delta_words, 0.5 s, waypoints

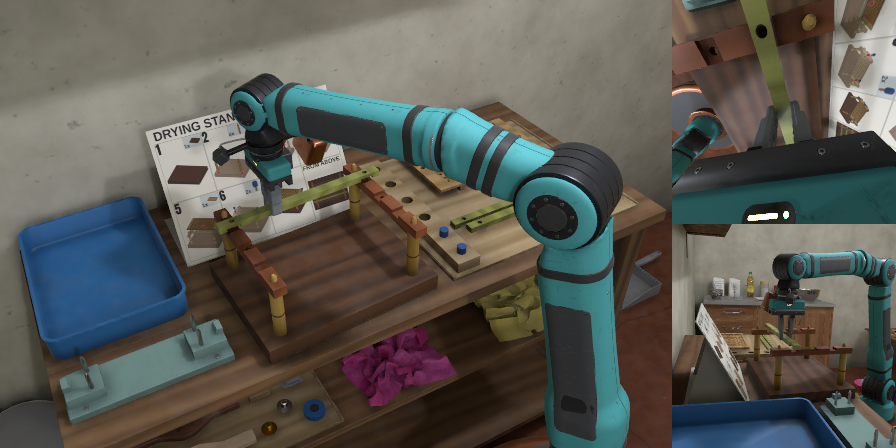R -156 785 1068, 0 100 0, -50 0 86, 19. Base. Camera 975, -2 62 79, 100 4 0

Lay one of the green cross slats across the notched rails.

R right 2 tipaway 0 close 19 B499500500
